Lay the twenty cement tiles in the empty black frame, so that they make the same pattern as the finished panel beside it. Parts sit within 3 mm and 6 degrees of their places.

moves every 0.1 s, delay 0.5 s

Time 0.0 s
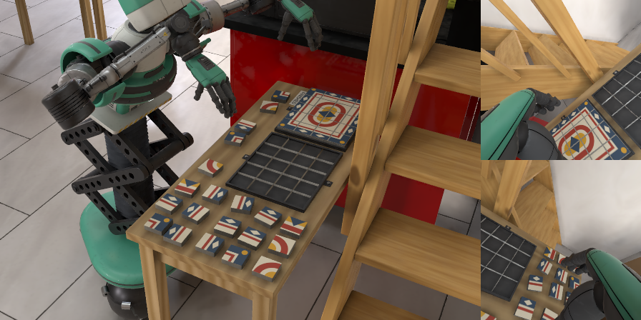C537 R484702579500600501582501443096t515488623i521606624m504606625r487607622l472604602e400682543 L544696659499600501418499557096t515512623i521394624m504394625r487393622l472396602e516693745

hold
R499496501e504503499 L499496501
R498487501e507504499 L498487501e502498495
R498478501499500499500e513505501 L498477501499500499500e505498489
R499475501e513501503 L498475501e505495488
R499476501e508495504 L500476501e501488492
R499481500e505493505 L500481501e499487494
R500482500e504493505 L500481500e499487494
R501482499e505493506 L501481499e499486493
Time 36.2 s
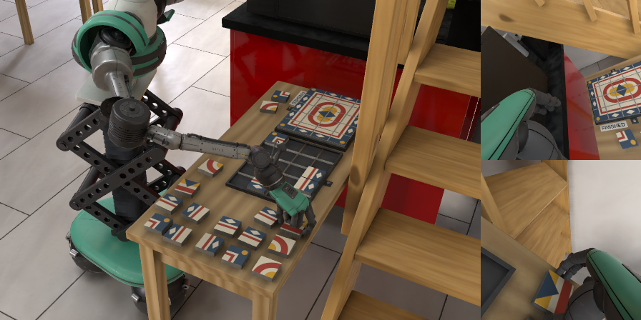C537 R538768535500600501588500453055t515512625i524582626m506581626r490540565l478539559e434696545 L534678721499600500401499514096t515512623i521394624m504394625r487393622l472396602e475685778

R501480506500495500500t503539489m499480494r500500497
R501481513500490500500i499480496m500479494r500500497l501501498
R503483527500480500500t502534491i499482497m500481495l500500498
R504485539500472500500t501528494i499485498m500485497r500500497l500500498
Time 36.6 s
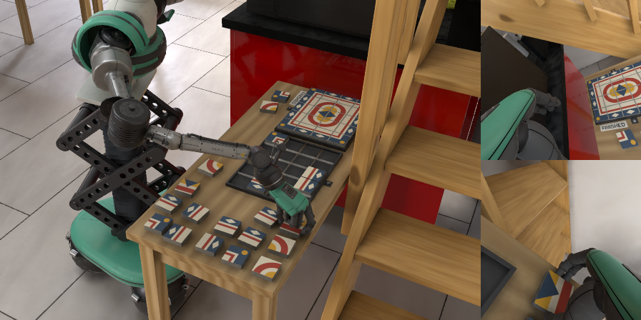C537 R537768535500600501588501453052t515513624i524580626m507580625r490540565l478539559e433696545 L534678721499600500401499514096t515512623i521394624m504394625r487393622l472396602e475685778

R505490547500466500500t501522496i499489499m499488498l500500498
R505496549500464500500t500517497i499492499m499490498r500501497l500501498e507498501
R505499550501464500500t500512498i499493499m500492498l500501498e511501503
R505499549501464500500t500510499i500494500m500493499l500501498
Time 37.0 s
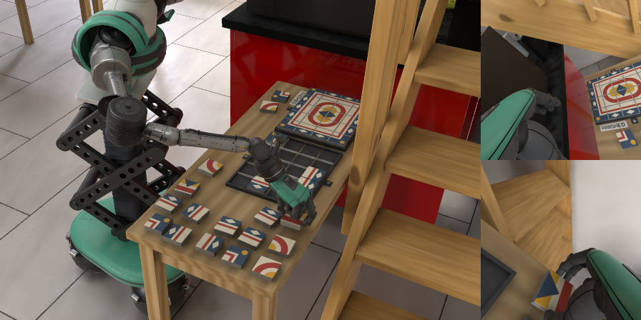C537 R538761538500600500593500462050t515514624i524579625m506579625r490540561l479540556e431694544 L534678721499600500401499514096t515512623i521394624m504394625r487393622l472396602e475685778

R505500550501464500500t501514498i500493499m500492498r500501499
R505501550501464500500t501522497i499490499m500488498r500502499l500501499
R505501550500463500500t502530494i499487498m499485496
R505502548500464500500t502531494i499486498
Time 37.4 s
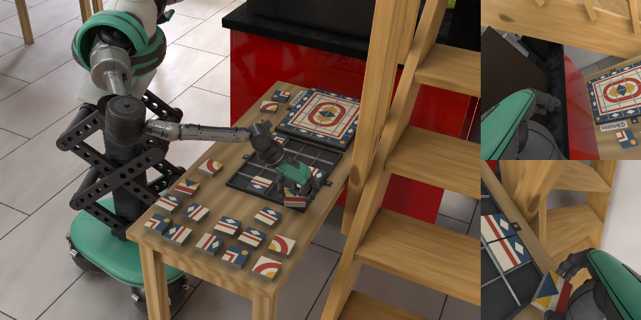C537 R539758557500600500600500509051t515514624i524580625m506579626r490540558l478540553e434693544 L534678721499600500401499514096t515512623i521394624m504394625r487393622l472396602e475685778

R504504543500468500500t502530494m499485496
R503506536501474500500t502528494i499487498
R502507525501482499500t502526495i499488498m500486496
R501506515500488499500t501524496m500487497r499501499
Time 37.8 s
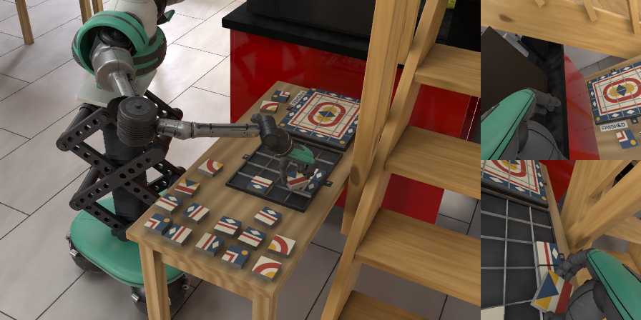C537 R541758580499600500579500561051t515513624i524579625m507579626r490542556l478542551e442698549 L534678721499600500401499514096t515512623i521394624m504394625r487393622l472396602e475685778

R500504507t501523496i499489499m500488497e506499504
R500501502t501522497i499490499
Rt501520497i499491499m500489498
hold
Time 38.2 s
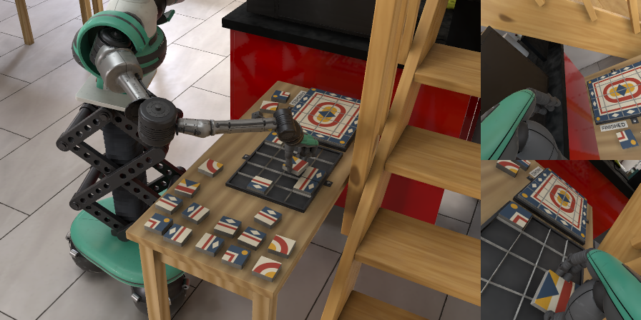C537 R542760595500600501551499586050t515513624i524579625m506579626r490543556l478542551e452702555 L534678721499600500401499514096t515512623i521394624m504394625r487393622l472396602e475685778

Rt501520497m499490498
Rt501521497
hold
Rt501522496i499490499m500488497
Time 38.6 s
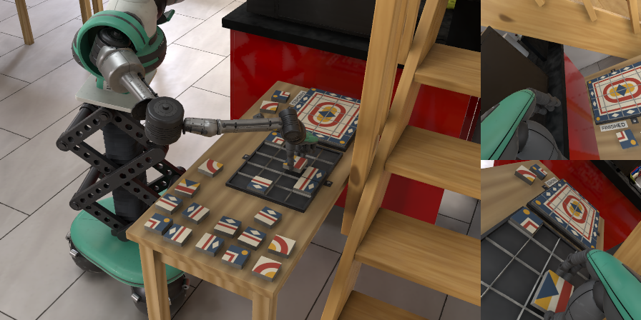C537 R542761597500600501547499589051t515513625i524579626m507579626r490543556l478542551e453702557 L534678721499600500401499514096t515512623i521394624m504394625r487393622l472396602e475685778

hold
hold
R500501500499500500500t501523496
R501504500i499489498
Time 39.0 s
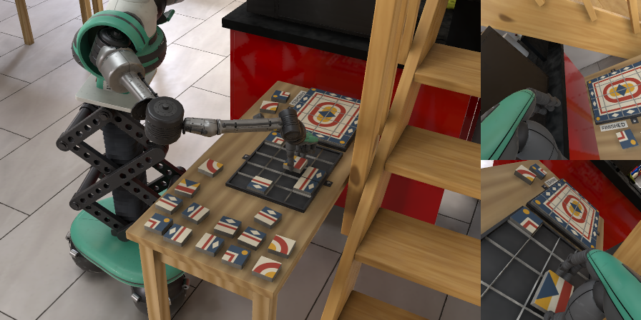C537 R542761596500600501547499588051t515513624i524579626m506579626r490543556l478542551e453702557 L534678721499600500401499514096t515512623i521394624m504394625r487393622l472396602e475685778

R501507500499500500500t502524496
R500510500
R500510500
R500508500
R500504500
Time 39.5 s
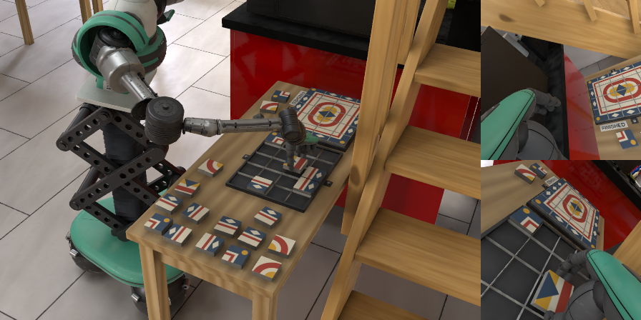C537 R543763596500600500547500588051t515513624i524579625m506579626r490543556l478542551e453702557 L534678721499600500401499514096t515512623i521394624m504394625r487393622l472396602e475685778

hold
hold
hold
R500500500t501512499i500494500m500493499
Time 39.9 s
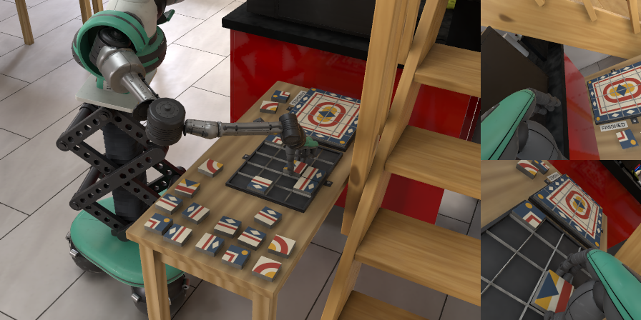C537 R543766596500600499547501588051t515513624i524579625m506579626r490543556l478542551e454703558 L534678721499600500401499514096t515512623i521394624m504394625r487393622l472396602e475685778

Rt499500500i500499500m500499500
Rt500499500i500501500m500501500
R499498500t500499500i500502500m500502500
R499491500t500499500i500502500m500502500
R499483499t500498500i500503500m500503500
R497479492500501500500t500496500i500504500m500505500r500498504l501498502
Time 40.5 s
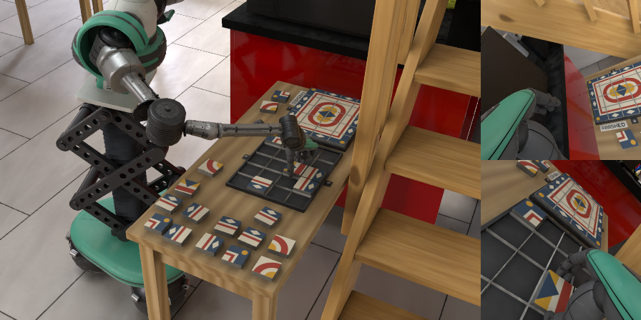C537 R543767596500600499547501588052t515512625i524579626m507579626r490543556l478542551e454704558 L534678721499600500401499514096t515512623i521394624m504394625r487393622l472396602e475685778

R492482483t500498500r500499503l500499503
R484487466500502500500m500502499r500498507l501498506
R478491451500504500500r500500504l500500504
R474498441501505500500r500500504l500500502e469491481
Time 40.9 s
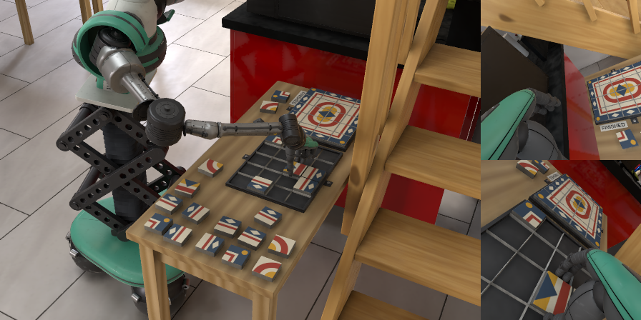C537 R543764596500600499547501588057t515510625i524582626m507582626r490543556l478542551e453703557 L534678721499600500401499514096t515512623i521394624m504394625r487393622l472396602e475685778

R473503439501505500500r500500502l500500502e471491484
R472507439501505501500r500500502
R473507441500504501500r500500502
R476507446500504500500l501500501
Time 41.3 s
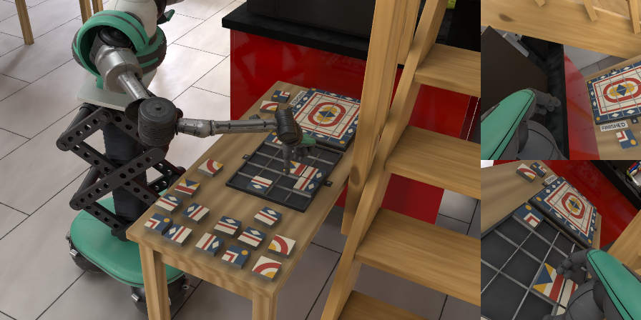C537 R537758584500600499550501587062t515508625i524585626m507585625r490541562l478540556e446700551 L534678721499600500401499514096t515512623i521394624m504394625r487393622l472396602e475685778

R480507455500503500500r500499501
R486508469500503501500
R492507481r500499501l500499501
R496504491
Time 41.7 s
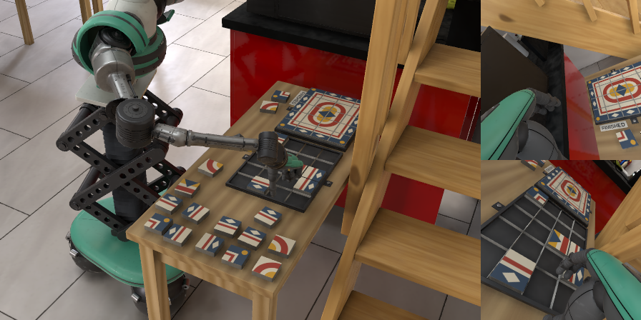C537 R526760556500600500556500583062t515508625i524585626m507585625r490541565l478540558e435697546 L534678721499600500401499514096t515512623i521394624m504394625r487393622l472396602e475685778

hold
hold
R500500501
hold
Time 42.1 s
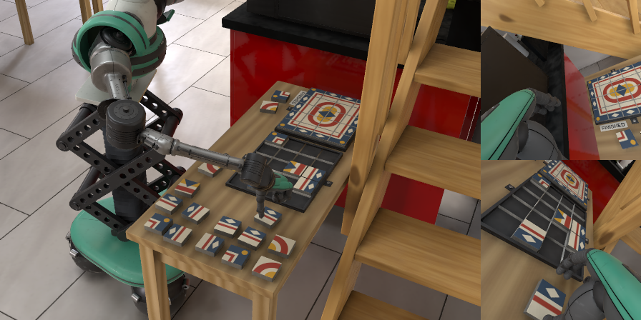C537 R521763545500600501559500581062t515508625i524585626m507585625r490540566l479540559e432697545 L534678721499600500401499514096t515512623i521394624m504394625r487393622l472396602e475685778

R500503501
R500507501500500499500
R500510501
R500511500t500502500i500498500m500497500
R500508500t500505500i500495500m500495500
R500505500
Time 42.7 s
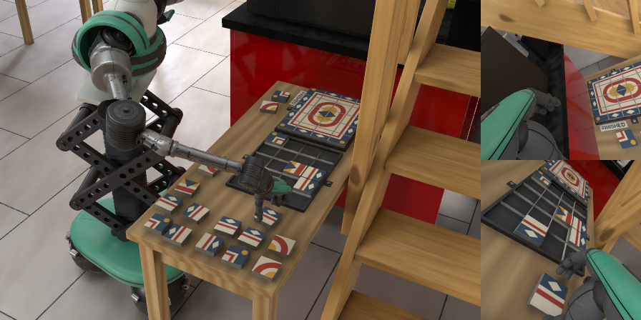C537 R521763544500600500559500581062t515508625i524585626m507585625r490540566l478539560e432697545 L534678721499600500401499514096t515512623i521394624m504394625r487393622l472396602e475685778

Rt500504500i500495500m500495500
Rt501500500i500499500m499500500
R500499500t501515498i499493499m500493499r500500498l501501499
R500497500t502531494i498486498m499487497r500500497l501500497
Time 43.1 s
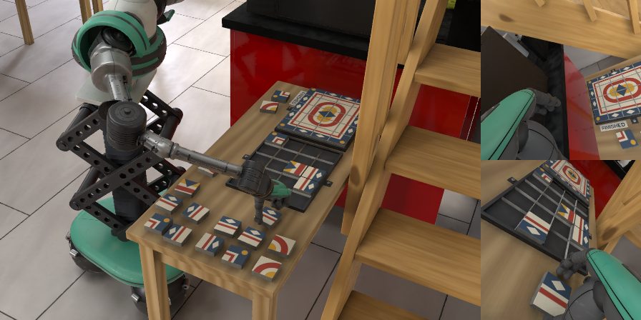C537 R521768544500600500559499581060t515509625i524584626m507584625r490540566l478539560e432699545 L534678721499600500401499514096t515512623i521394624m504394625r487393622l472396602e475685778

R500491500t503542488i498480496m500481494l501500497
R500483501t503539488r500500497l501500497
R502480508t504539488i498478495m500479494r500500497l501501497
R505480519500499500500t503535490i498480496m499481495e498491497
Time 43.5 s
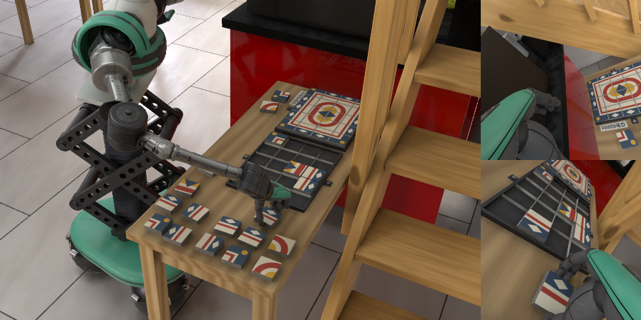C537 R521768544500600500559499581054t515511625i524580626m506580625r490540566l478539560e432699545 L534678721499600500401499514096t515512623i521394624m504394625r487393622l472396602e475685778

R511483538500498500500t503530493i499483497m499484496r500500497l500500498e502493499
R516486554500497500500t502524495i499487498m499487497l500500498e507497501
R518491564500497500500t501517497i499490499m500491498r500501497l500500498e512502504
R518497567500497501500t501513498i499492499m500493499l500501498e518504506
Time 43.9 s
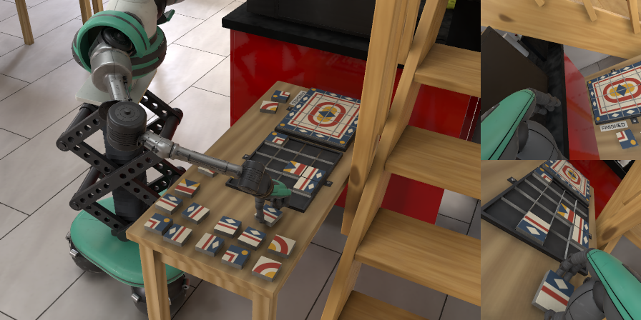C537 R521764544500600500559500581050t515515624i524580625m507580625r490540562l479539556e431697544 L534678721499600500401499514096t515512623i521394624m504394625r487393622l472396602e475685778

R519498568500497500500t501511499i500494499m500494499r500501498
R519500568501496500500t501513499i500493499m500493499r500501498l500501499
R519499568501496500500t501521497i499490499m500490498l500501499
R519499568500497500500t502531494i499485498m499486497r500502499
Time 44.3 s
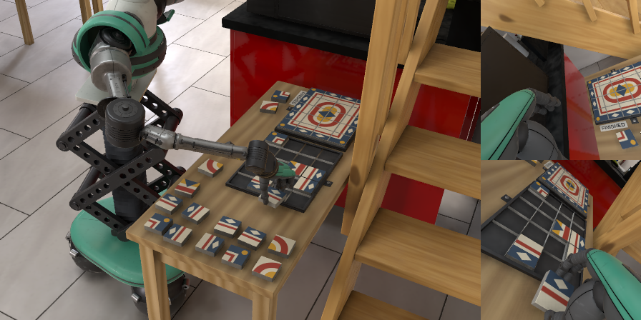C537 R525758561500600500556500583051t515514624i524579625m506579625r490540559l479540553e433696545 L534678721499600500401499514096t515512623i521394624m504394625r487393622l472396602e475685778

R519500568500497499500t502533493i499484498m499485496e533506521
R519502566500497499500e534505524
R517505558500497500500t502530493e531506525
R514506549501498500500t503528495i498486498m500486497e526507524
